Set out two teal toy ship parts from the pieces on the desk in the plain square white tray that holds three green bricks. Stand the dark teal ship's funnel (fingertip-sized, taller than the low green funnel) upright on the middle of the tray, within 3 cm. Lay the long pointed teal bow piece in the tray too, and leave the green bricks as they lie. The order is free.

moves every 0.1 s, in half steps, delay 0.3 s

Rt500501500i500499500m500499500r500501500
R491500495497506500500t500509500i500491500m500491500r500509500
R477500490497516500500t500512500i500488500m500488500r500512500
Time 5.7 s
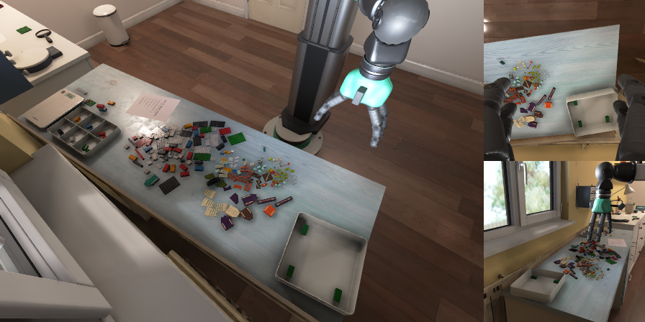C556 R563608348500600500578500438126t518426647i518574647m482574647r482426647e565547373

R462500485494526500500t500511500i500489500m500489500r500511500
R452500482492534501500t500508499i500490499m500490499r500510499
R449498482490536499500t500506500i500489500m500489500r500511500
R448498481491536498500t500505500i500489500m500489500r500511500
R448498481491536498500t500506500i500488500m500488500r500512500
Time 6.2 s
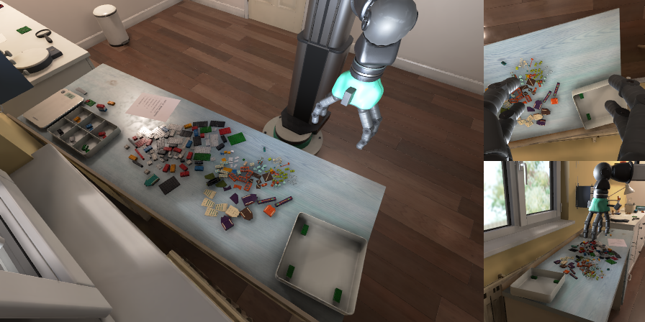C556 R556608346499600496568498427107t518439647i518561647m482561647r482439647e561547373

R446498482492536501500t500507500i500489500m500489500r500511500
R445498484490536499500t500508500i500489500m500489500r500511500
R444498485491536498500t500508500i500488500m500488500r500512500
R444498485491536498500t500509500i500488500m500488500r500512500
R445496487490536499500t500509500i500488500m500488500r500512500
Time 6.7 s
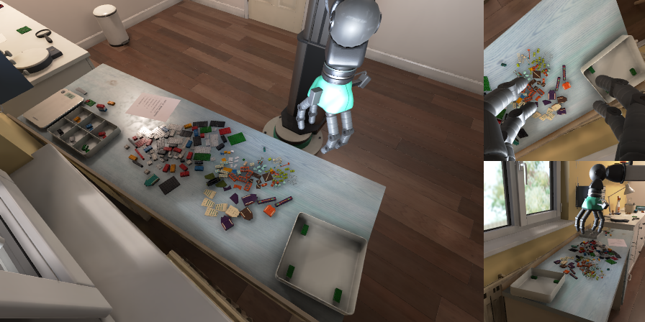C556 R541608340498599488539490408080t518448647i518545647m482545647r482455647e548547372

R444496488489536498500t500509500i500495500m500495500r500505500
R443496490490536496500t500512500i500495500m500495500r500505500
R441496488490536496500t500512500i500496500m500496500r500504500
R443496490490534496500t500503500i500493499m500493499r500507499
R441496491490534496500t500509497i500482495m500482495r500518495
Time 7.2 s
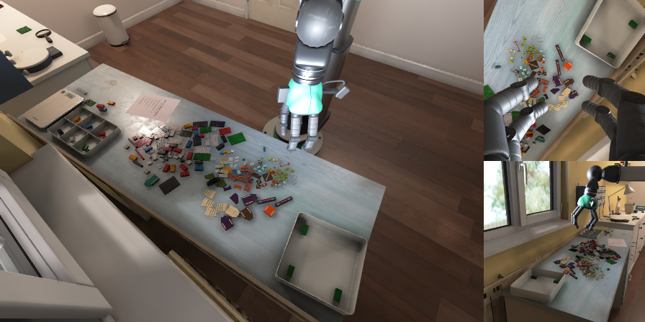C556 R526607337495598480504480402053t518462647i518531647m482531647r482470647e536547373

R440496493490536496500t500504499i500495499m500495499r500505499
R439494494488536495500t500512498i500489497m500489497r500511497
R439494494488534495500t500499501i500509502m500509502r500490502
R440494495488534495500i500509502m500509502r500491502
R440494495488536495500
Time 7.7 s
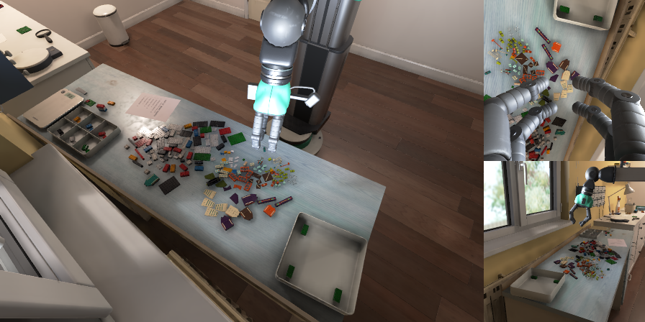C556 R509606334491596473470472409028t518474645i518518645m482518645r482482645e524547374

R440494498488536495500t500498501
R436494500487534494500
R438494501488534492500
R438492501488534492500
R438492501487534494500
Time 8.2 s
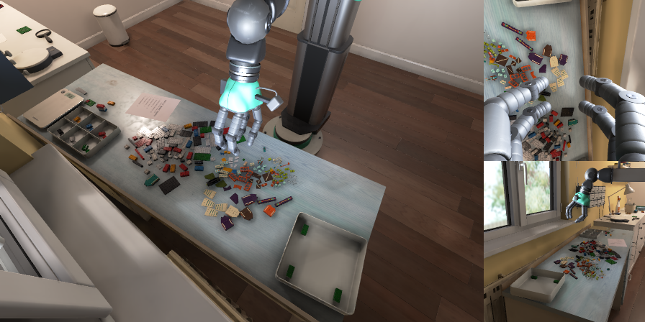C556 R491604333486593466440465428038t518473646i518527647m482527647r482473647e511547376

R438492504487534494500
R437492506487534494500
R437492506485534492500
R435490507485534492500
R437490508485534492500
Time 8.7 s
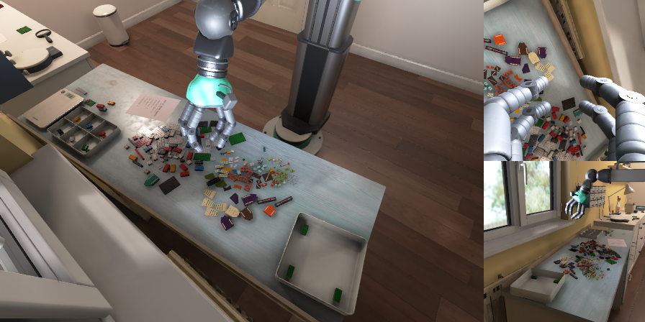C556 R475602333481590461420463453038t518473647i518527647m482527647r482473647e498547380

R435490510485532492500
R435490510485532492500
R434490511484532491500
R436490513484532491500
R436490516484532491500
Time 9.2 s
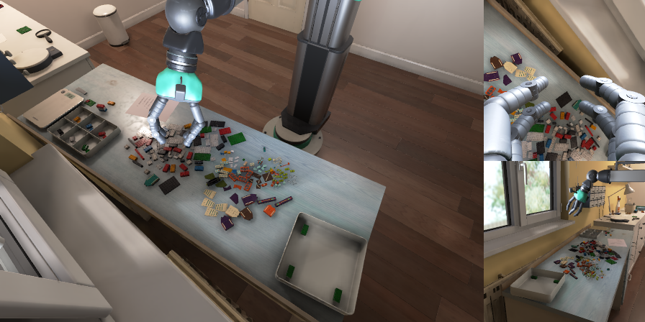C556 R455599336473585455407466490038t518473647i518527647m482527647r482473647e486547384

R436490516484532491500
R435488517484532491500
R436488518481532491500
R435488520481532491500
R433488521481532491500
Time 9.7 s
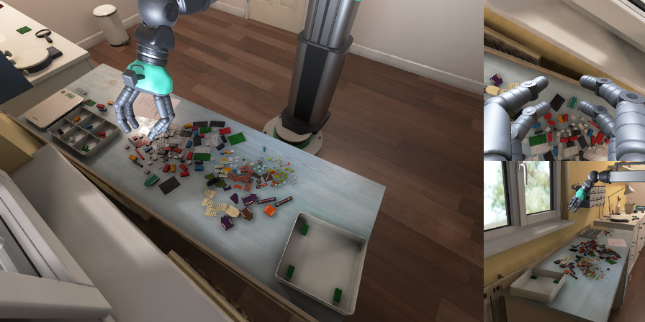C556 R439597339467581452406475521038t518473647i518527647m482527647r482473647e473547390

R435488523481530491500
R438488525481530491500
R446490522484526491500
R456492517487520494500
R472494510491512498500
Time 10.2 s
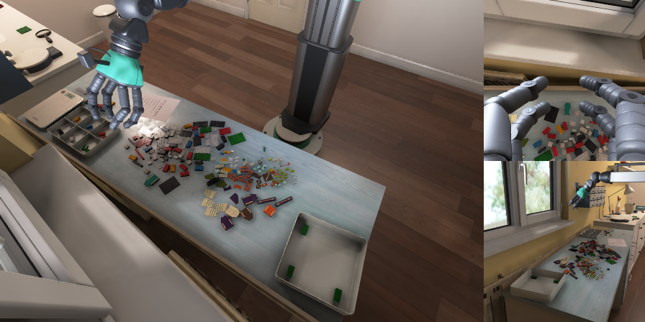C556 R418593346458575449417491555038t518473647i518527647m482527647r482473647e461547396

R488496505496506499500
hold
hold
hold
R503502500
